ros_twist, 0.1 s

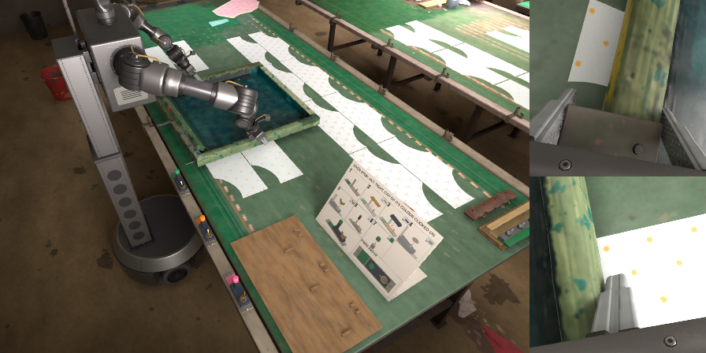R 588 -227 813, 50 -1 -86, 2 -100 2, 0. L 496 473 825, 50 -15 -85, 4 -98 20, 86. Base. Camera -54 -1485 1960, 32 64 -70, 89 -46 -1

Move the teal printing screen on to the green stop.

right_twist: {linear: {x: -0.002, y: -0.207, z: 0.000}, angular: {x: 0.00, y: 0.00, z: 0.00}}
right_gripper: {position: 0.000}
left_twist: {linear: {x: -0.008, y: -0.204, z: -0.006}, angular: {x: 0.00, y: 0.00, z: 0.00}}
left_gripper: {position: 0.075}
cmd_vel: {linear: {x: 0.000, y: 0.000}, angular: {z: 0.00}}
